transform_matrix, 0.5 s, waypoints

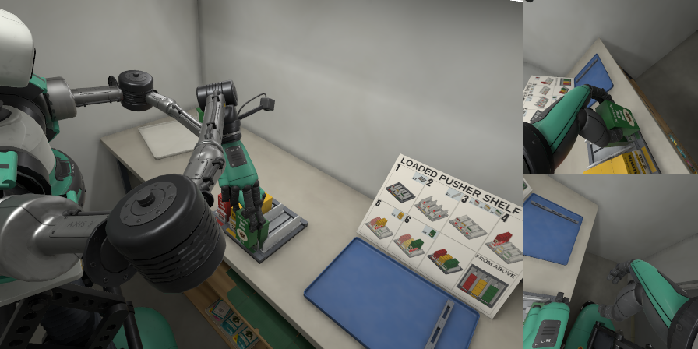R 404 -219 333, 5 16 -99, -5 -99 -16, 51, tips 15 14 124, 24 80 126, 6 80 125, -10 40 66, -22 39 60. L 468 -131 158, 9 3 -100, -25 97 1, 50, tips 15 -14 124, 24 -80 125, 7 -80 125, -10 -43 56, -22 -42 51. Base. Camera 167 -651 772, 44 67 -60, 86 -51 6
right matrix: 0.997 -0.054 0.049 0.404 -0.061 -0.985 0.158 -0.219 0.040 -0.161 -0.986 0.333; gripper: 0.051; thumb: 0.015 0.014 0.124; index: 0.024 0.080 0.126; middle: 0.006 0.080 0.125; ring: -0.010 0.040 0.066; little: -0.022 0.039 0.060
left matrix: -0.964 -0.251 0.085 0.468 -0.249 0.968 0.029 -0.131 -0.090 0.007 -0.996 0.158; gripper: 0.050; thumb: 0.015 -0.014 0.124; index: 0.024 -0.080 0.125; middle: 0.007 -0.080 0.125; ring: -0.010 -0.043 0.056; little: -0.022 -0.042 0.051
base: 0.000 0.000 0.000

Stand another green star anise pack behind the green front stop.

right thumb: 0.015 0.013 0.124; little: -0.021 0.039 0.059
left matrix: -0.966 -0.244 0.092 0.485 -0.237 0.968 0.078 -0.122 -0.108 0.054 -0.993 0.154; gripper: 0.035; thumb: 0.020 -0.057 0.110; index: 0.022 -0.057 0.121; middle: 0.006 -0.058 0.119; little: -0.021 -0.042 0.051
